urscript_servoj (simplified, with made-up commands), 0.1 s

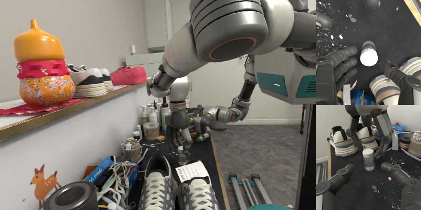R joints 11 22 -61 121 16 -25 95, 445 102 77, 42 89 -17, 91 -42 0, 47, tips 0 -34 145, 23 102 129, 0 31 146, -23 102 129. L joints 100 38 -118 103 -87 67 -168, 488 185 72, 0 0 -100, -64 77 0, 42, tips 0 31 145, 23 -29 147, 0 -29 147, -23 -29 146. Torso joints 631. Camera 428 777 373, 21 -95 -22, -98 -20 -8
right: servoj([0.1905, 0.3867, -1.0616, 2.1102, 0.2834, -0.4448, 1.6502])
right: rq_move(159)
right: set_thumb([0.000, -0.034, 0.145])
right: set_index([0.023, 0.102, 0.129])
right: set_middle([0.000, 0.031, 0.146])
right: set_ring([-0.023, 0.102, 0.129])
left: servoj([1.7374, 0.6695, -2.0582, 1.8020, -1.5248, 1.1728, -2.9245])
left: rq_move(170)
left: set_thumb([0.000, 0.031, 0.145])
left: set_index([0.023, -0.029, 0.147])
left: set_middle([0.000, -0.029, 0.147])
left: set_ring([-0.023, -0.029, 0.146])
set_torso([0.631])

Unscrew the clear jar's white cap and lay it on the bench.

right: servoj([0.2373, 0.2792, -1.0857, 1.9816, 0.2661, -0.4334, 1.6518])
right: set_middle([0.000, 0.032, 0.146])
left: servoj([1.7379, 0.6690, -2.0580, 1.8033, -1.5251, 1.1726, -2.9202])
left: rq_move(169)
left: set_thumb([0.000, 0.030, 0.145])
left: set_middle([0.000, -0.030, 0.147])
left: set_ring([-0.023, -0.030, 0.146])
